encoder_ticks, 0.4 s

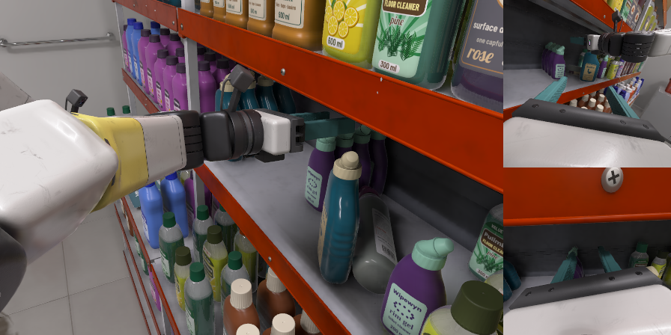R joints -9 36 48 96 47 -56 100, 727 235 209, 97 23 -7, 24 -95 19, 50. L joints 36 1 -29 132 79 89 38, 441 336 118, 84 -54 -7, -54 -84 0, 90. Camera 467 -283 431, 21 85 -48, 97 -23 2
1943,2463,2600,3136,2579,1413,3190,50,2456,2063,1715,3550,2947,3064,2485,90

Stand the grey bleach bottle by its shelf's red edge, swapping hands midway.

1888,2452,2555,3147,2670,1402,2991,67,2500,2124,1681,3526,2928,3148,2442,90
